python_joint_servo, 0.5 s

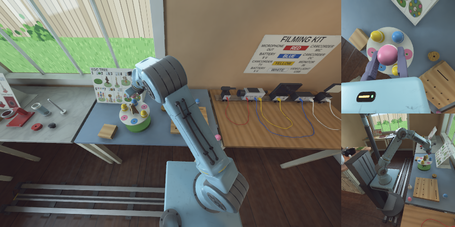R joints -48 41 -15 87 37 29 123, 572 441 264, 33 44 -83, 79 -61 0, 39. Torso joints 576. Base. Head 2 53. Camera 14 187 775, 61 2 -80, 4 -100 0
arm.servo_j([-0.838, 0.719, -0.266, 1.523, 0.645, 0.512, 2.149])
arm.gripper.move(0.039)
torso.move(0.576)
base.move(0.000, 0.000, 0.000)
head.move(0.035, 0.920)

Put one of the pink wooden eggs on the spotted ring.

arm.servo_j([-0.976, 0.721, -0.220, 1.605, 0.697, 0.385, 2.189])
arm.gripper.move(0.030)
head.move(0.034, 0.920)
